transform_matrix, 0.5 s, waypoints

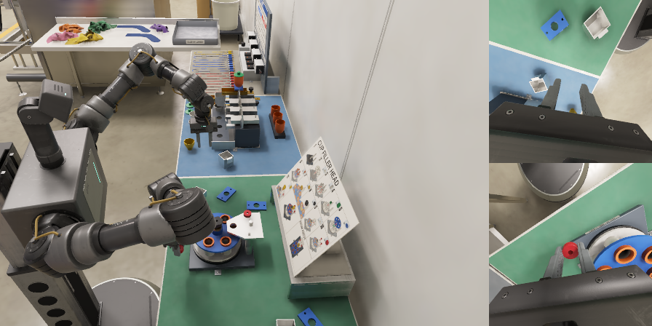R 369 -141 915, 1 0 -100, 46 89 0, 27. L 532 301 1018, 0 0 -100, -100 9 0, 37. Base. Camera 389 -852 1869, 21 74 -64, 97 -25 3
right matrix: -0.888 0.459 0.009 0.369 0.459 0.888 -0.001 -0.141 -0.008 0.003 -1.000 0.915; gripper: 0.027
left matrix: -0.089 -0.996 0.004 0.532 -0.996 0.089 0.001 0.301 -0.001 -0.004 -1.000 1.018; gripper: 0.037
base: 0.000 0.000 0.000

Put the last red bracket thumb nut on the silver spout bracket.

right matrix: -0.732 0.682 0.004 0.561 0.682 0.732 -0.002 -0.142 -0.005 0.001 -1.000 0.965; gripper: 0.000
left matrix: -0.089 -0.996 0.003 0.533 -0.996 0.089 0.001 0.300 -0.001 -0.003 -1.000 1.018
